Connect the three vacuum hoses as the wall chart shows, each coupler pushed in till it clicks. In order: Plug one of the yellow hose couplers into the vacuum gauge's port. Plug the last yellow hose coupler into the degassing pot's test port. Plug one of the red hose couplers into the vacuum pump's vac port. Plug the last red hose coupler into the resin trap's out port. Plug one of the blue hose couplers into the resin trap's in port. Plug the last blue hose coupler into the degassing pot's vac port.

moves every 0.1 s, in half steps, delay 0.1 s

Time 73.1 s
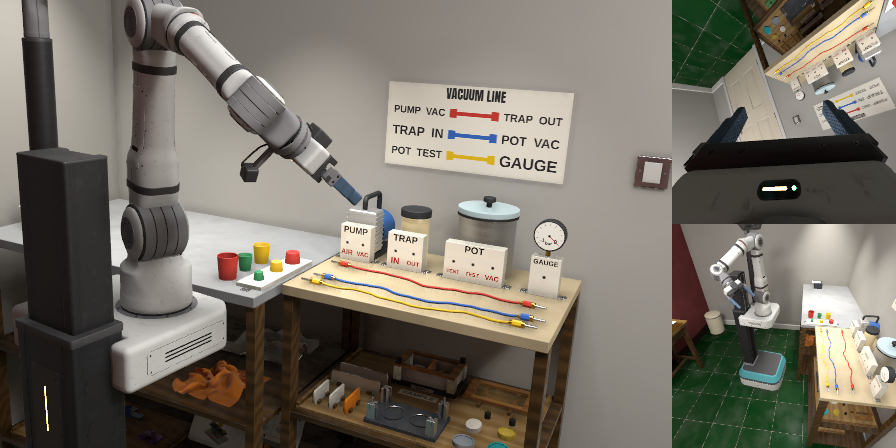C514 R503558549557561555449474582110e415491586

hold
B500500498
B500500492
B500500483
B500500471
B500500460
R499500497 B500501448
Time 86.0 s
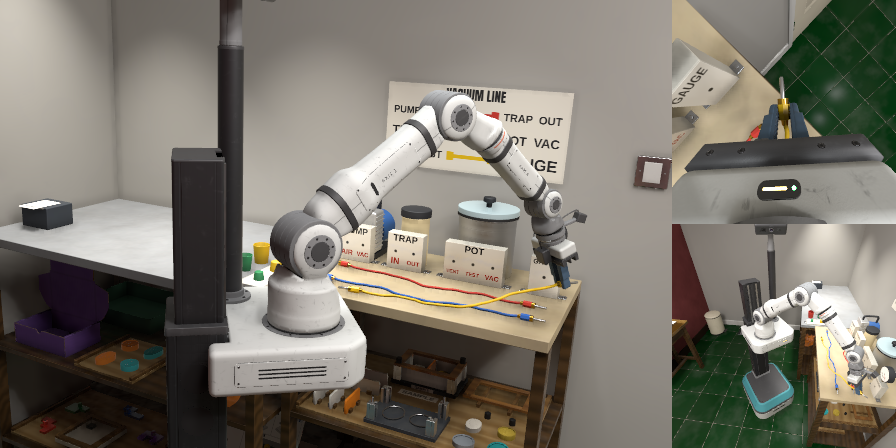C514 R645638662535592519548500412016e558531613

R473514527500434500500
R474516530502436501500
R472518540502440501500
R470522548500448500500
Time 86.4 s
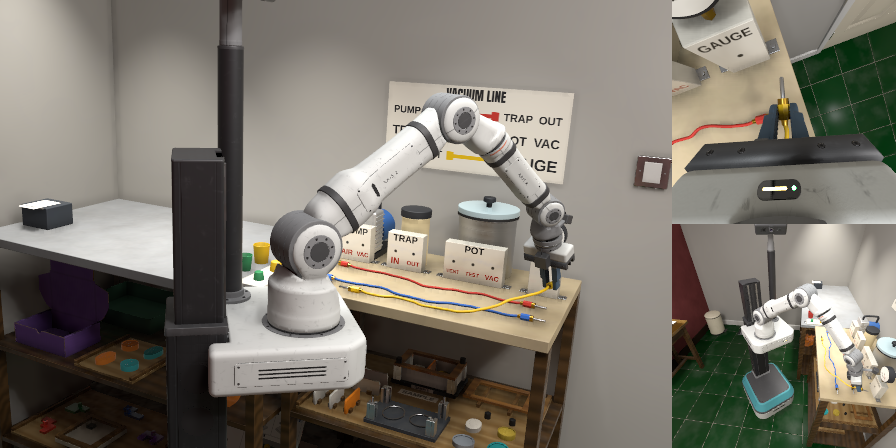C514 R640642668524592532581500441016e560533612

R478518550500466500500
R491514542
R500506526
hold
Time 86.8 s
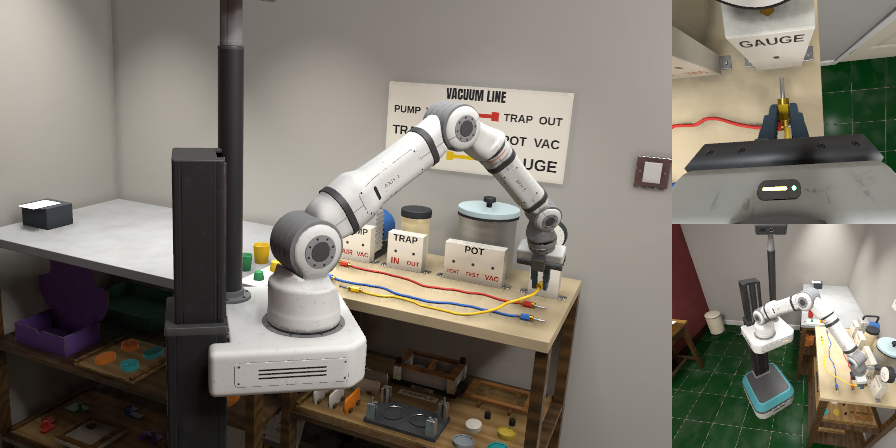C514 R637645677519592535589500454016e561537616

hold
hold
R500500500
hold
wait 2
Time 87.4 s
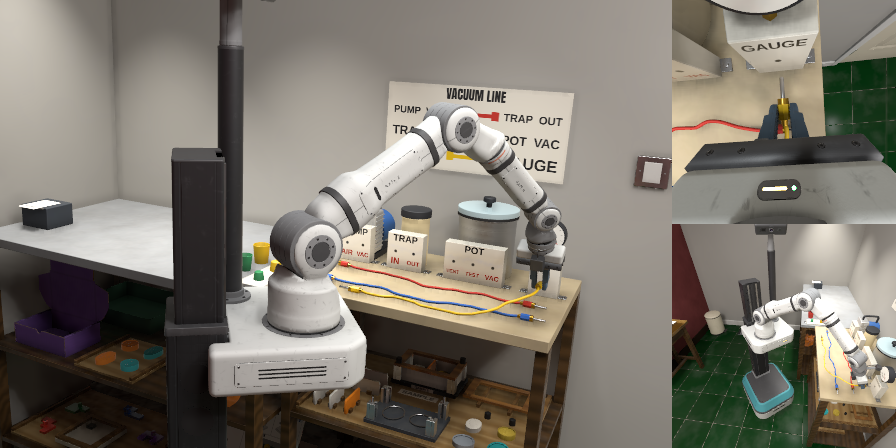C514 R637645677519592535588500453016e561537616

R502498505501498498500
R504496511501496498500
R506496516
R509496519
R508498521
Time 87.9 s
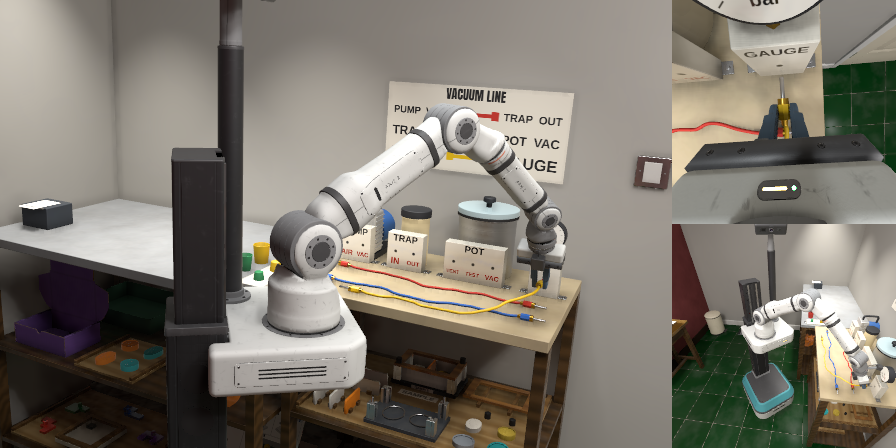C514 R638645679519591536589499455016e561539618

R510498522
R511500524
R516498529
R517500531
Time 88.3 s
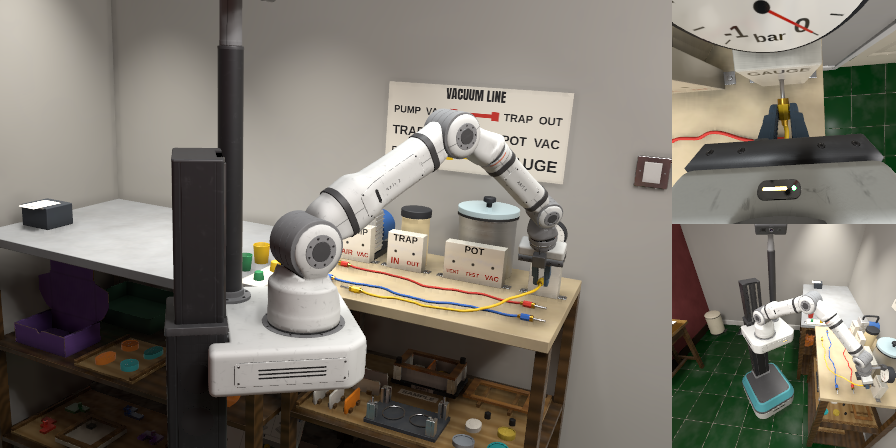C514 R640645684519591536589500455016e563543620

R518500534
R521500537
R525500543
R524500541
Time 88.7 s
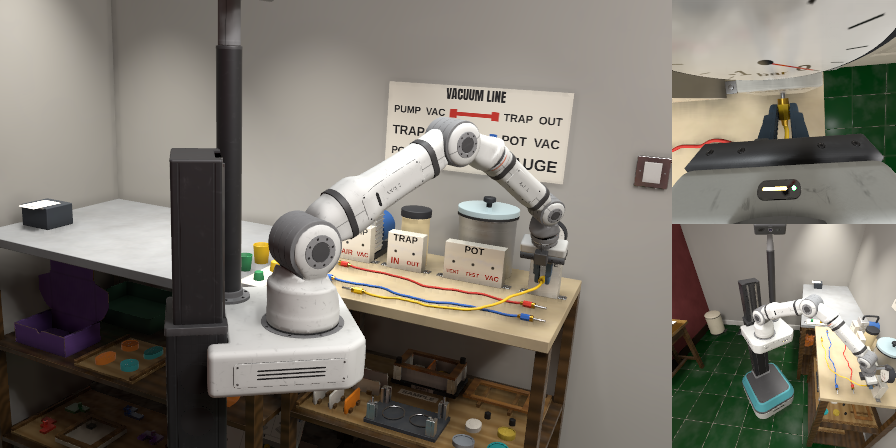C514 R642644688517592535589500455016e564548623

hold
R513498521
R507498509
R502498501
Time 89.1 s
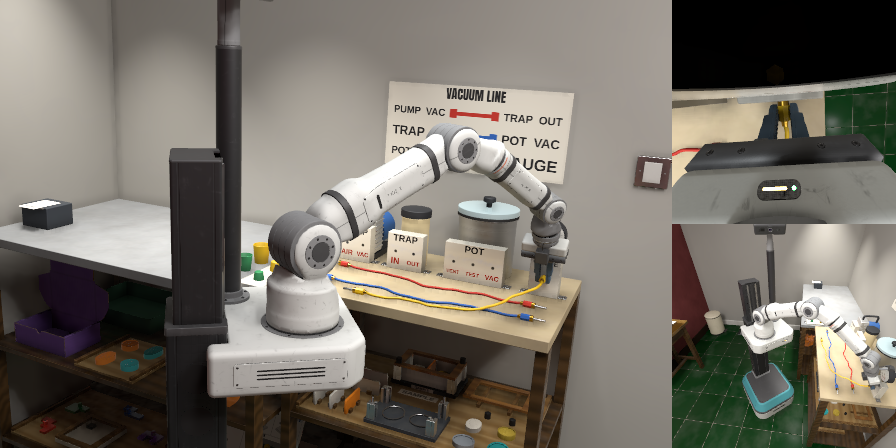C514 R643645689517593534589500455016e564548623

R499498497
R500498496
hold
hold
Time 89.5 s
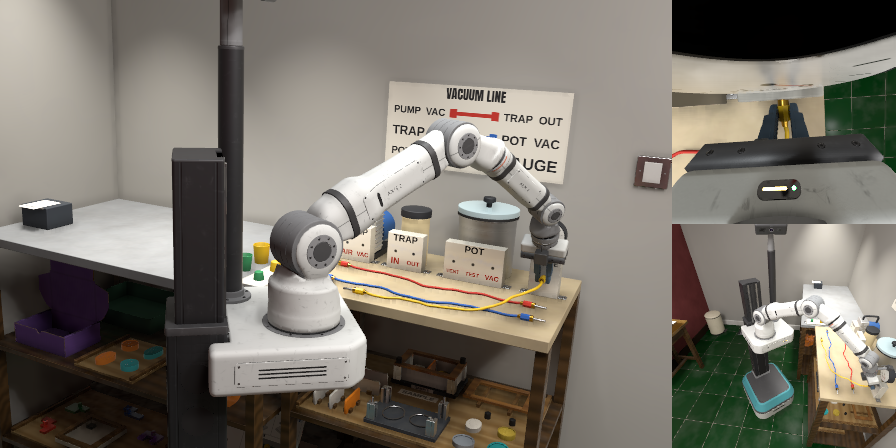C514 R643645689518592536589500455016e564546622

R498498499500500500500
hold
hold
hold
R498498499500500500512
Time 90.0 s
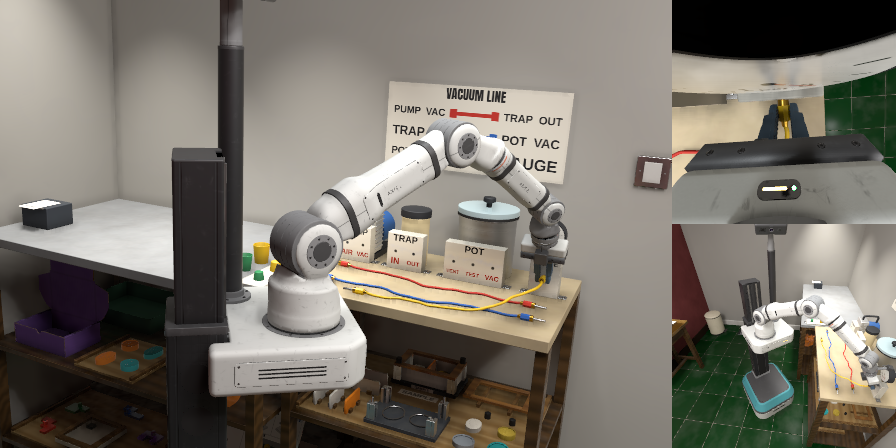C514 R643645689518592536589500455016e563546622

hold
hold
R500500500
R497494497
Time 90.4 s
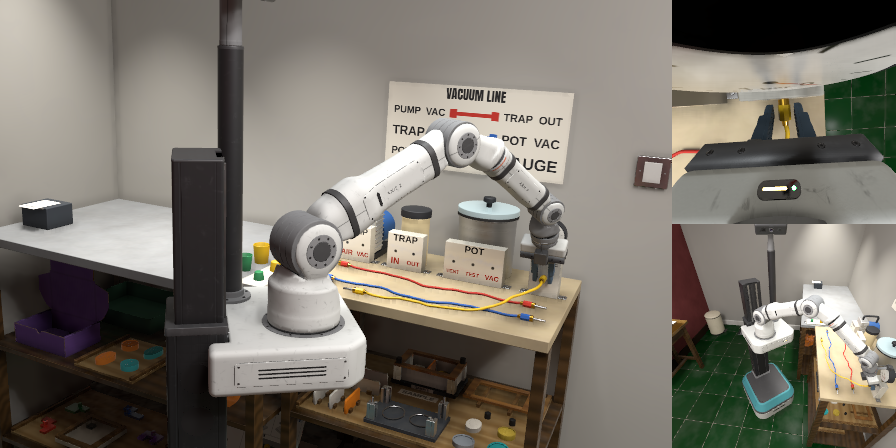C514 R643645689518592536589500455028e563546622

R490478489503500499500
R469460480
R436448477
R404446480500496500500
